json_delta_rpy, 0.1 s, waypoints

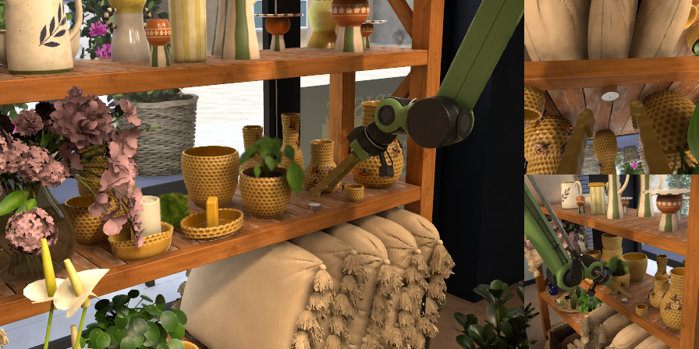R 730 46 58, 69 13 -71, -19 98 0, 49. Camera -232 1081 450, 73 -64 -25, -66 -75 -1

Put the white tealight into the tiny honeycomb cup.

{"arm": {"position": {"x": 20.4, "y": 2.9, "z": -27.2}, "rotation": {"roll": 0.0, "pitch": 0.1, "yaw": 0.5}}}
